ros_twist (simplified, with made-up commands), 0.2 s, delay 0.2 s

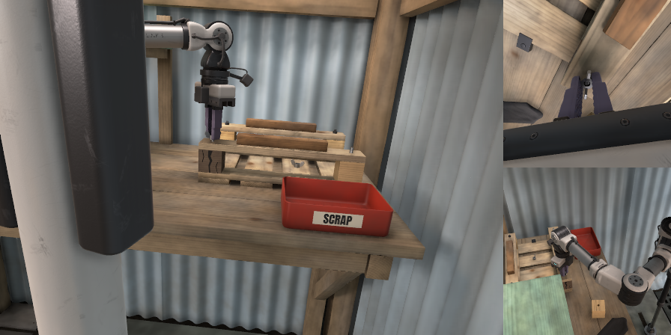R 715 47 921, 0 0 -100, -53 -85 0, 15. Base. Camera -11 -298 1091, 91 30 -30, 33 -94 7

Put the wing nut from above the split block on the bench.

twist: {linear: {x: 0.000, y: 0.000, z: 0.000}, angular: {x: 0.00, y: 0.00, z: 0.00}}
gripper: {position: 0.000}
cmd_vel: {linear: {x: 0.000, y: 0.000}, angular: {z: 0.00}}
